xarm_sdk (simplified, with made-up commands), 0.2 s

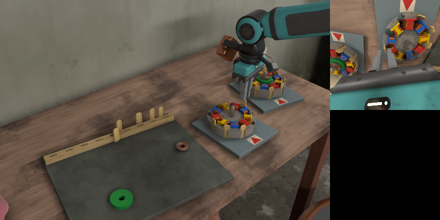R 353 -429 95, 0 0 -100, 83 56 0, 15. Camera 855 439 710, -22 -79 -57, -96 26 0
arm.set_servo_cartesian([353.3, -428.9, 95.0, -179.9, 0.0, 124.3])
arm.set_gripper_position(113)

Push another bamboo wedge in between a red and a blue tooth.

arm.set_servo_cartesian([346.5, -432.4, 97.9, -179.9, 0.0, 124.3])
